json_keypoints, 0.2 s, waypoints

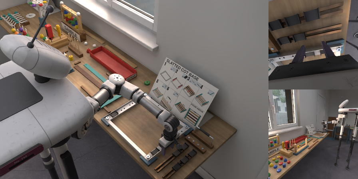R 650 -208 67, 1 0 -100, -100 -1 -1, 56. Base. Camera -52 -725 1310, 48 55 -68, 75 -66 0
{"arm": {"points": [649.8, -208.2, 186.8, 688.7, -208.3, 67.0, 612.3, -208.7, 66.5]}, "base": [0.0, 0.0, 0.000]}

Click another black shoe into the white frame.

{"arm": {"points": [636.2, -231.2, 184.6, 675.0, -231.3, 64.8, 598.6, -231.7, 64.4]}}
